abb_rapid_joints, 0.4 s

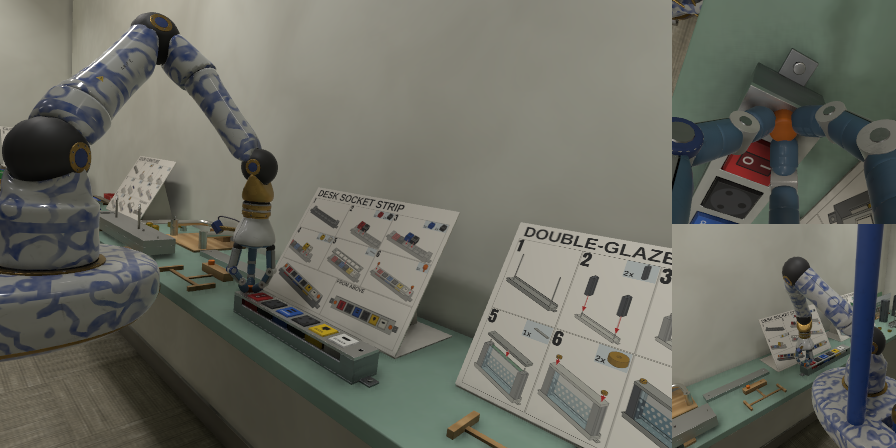R joints -53 42 -55 127 -123 -41 125, 416 40 58, 0 0 -100, 98 20 0, 10, tips 0 -15 145, 12 7 146, -10 6 145. Torso joints 543. Base. Camera 92 -789 338, 53 84 -15, 85 -52 10
MoveAbsJ [-52.8,41.7,-55.3,127.5,-123.2,-40.9,125.0], vmax, fine, tool0;
g_MoveTo 10.4;
Set_thumb [0.0,-14.6,145.1];
Set_index [12.1,6.8,145.5];
Set_middle [-9.6,5.7,145.4];
Set_torso [542.8];
Set_base [0.0,0.0,0.0];

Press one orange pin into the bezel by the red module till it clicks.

MoveAbsJ [-53.4,41.2,-55.9,127.7,-123.9,-41.2,125.5], vmax, fine, tool0;
g_MoveTo 7.6;
Set_thumb [0.0,4.4,134.2];
Set_index [-12.9,-7.2,127.5];
Set_middle [14.4,-8.4,127.4];
Set_base [0.2,0.2,0.0];
